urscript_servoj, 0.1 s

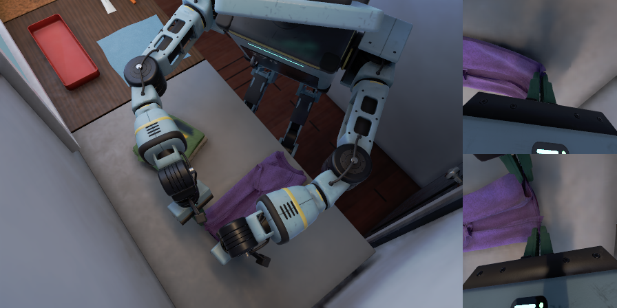R joints 115 10 -84 63 -91 72 -21, 636 13 850, 10 33 -94, 95 -30 -1, 5. L joints 118 12 -86 47 92 -88 -73, 665 116 849, -4 -12 -99, 95 -30 -1, 4. Torso joints 347. Base. Camera 833 185 1827, -39 -18 -90, -47 88 2
servoj([2.0011, 0.1776, -1.4681, 1.1038, -1.5815, 1.2637, -0.3612]) # right
rq_move(244) # right
servoj([2.0537, 0.2122, -1.5066, 0.8269, 1.6109, -1.5344, -1.2674]) # left
rq_move(245) # left
set_torso([0.347])
set_base([0.000, 0.000, 0.0000])

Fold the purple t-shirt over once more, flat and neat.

servoj([2.0088, 0.1775, -1.4647, 1.1029, -1.5780, 1.2709, -0.3613]) # right
rq_move(248) # right
servoj([2.0597, 0.2232, -1.5022, 0.8495, 1.6089, -1.5341, -1.2561]) # left
rq_move(248) # left
set_base([0.000, 0.000, 0.0002])
